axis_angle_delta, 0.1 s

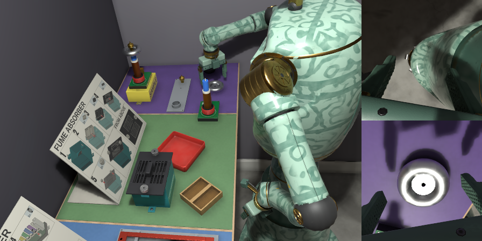R 450 -266 885, 0 0 -100, -61 -79 0, 105. L 95 209 671, 37 -21 -91, -51 -86 -1, 71. Base. Camera -147 921 1750, 44 -64 -64, -87 -47 -13

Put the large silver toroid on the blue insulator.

right position: -0.5 0.4 -1.7
left position: 0.0 0.0 0.0
base: 0.0 0.0 0.0
